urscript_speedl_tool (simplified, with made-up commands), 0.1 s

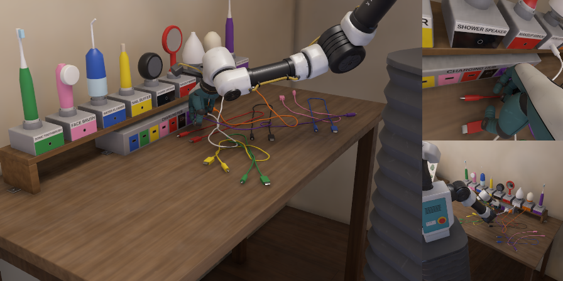R -54 499 1354, -16 99 -5, -23 1 97, 13, tips 17 27 106, 17 67 108, 7 44 74, -10 41 66, -22 39 60. Base. Camera 533, 0 38 93, 100 1 0

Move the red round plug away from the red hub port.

speedl(in_tool([-0.005, 0.000, -0.004, 0.00, 0.00, 0.00]), a=5)
rq_move(219)
set_thumb([0.000, 0.000, 0.000])
set_index([0.000, 0.000, 0.000])
set_middle([0.000, 0.000, 0.000])
set_ring([0.000, 0.000, 0.000])
set_little([0.000, 0.000, 0.000])
set_base([0.000, 0.000, 0.00])
